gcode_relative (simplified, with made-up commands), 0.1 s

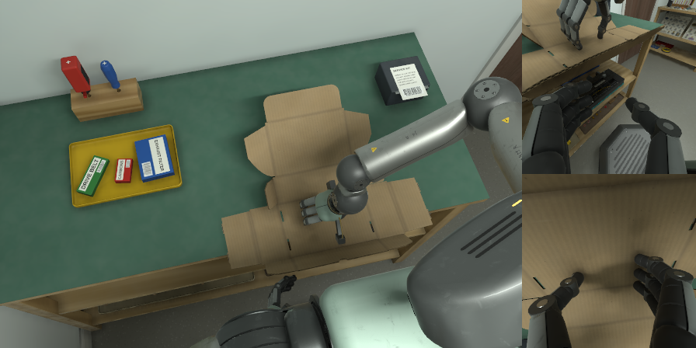R 417 -12 844, 23 6 -97, 1 100 6, 75, tips 0 -47 145, 23 45 147, 0 45 147, -23 45 147. L 221 103 830, 62 -67 -42, -74 -67 -3, 49, tips 0 34 145, 23 -34 147, 0 -33 146, -23 -33 147. Base. Camera 48 245 2004, 40 -9 -91, -22 -98 0

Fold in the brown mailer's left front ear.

T1 G91 G1 X0.0 Y0.0 Z0.0 A0.0 B0.0 C0.0 S75.2
T2 G91 G1 X4.6 Y18.0 Z0.3 A0.3 B-2.5 C-1.6 S49.2
